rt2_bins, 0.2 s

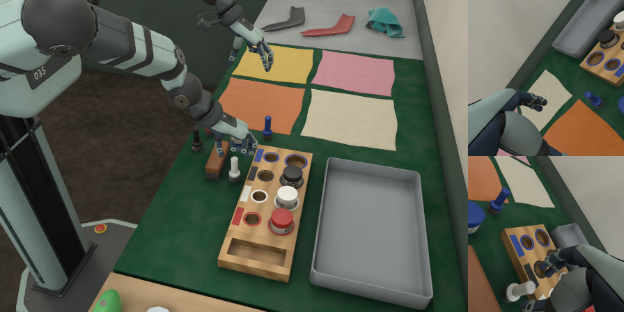R 522 42 89, 0 0 -100, 94 34 0, 44, tips 12 11 105, 20 68 105, 5 67 105, -8 34 55. L 493 287 181, 0 0 -100, -100 0 0, 81, tips 13 11 103, 20 -89 104, 5 -89 105, -9 -34 56. Base. Camera 717 -619 681, -21 72 -66, 96 28 -1

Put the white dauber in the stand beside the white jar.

0 128 128 121 128 128 128 116 128 128 128 128 128 128 128 128 128 128 128 128 128 128 128 128 128 128 0 128 128 128 128 128 128 128 128 128 128 128 128 128 128 128
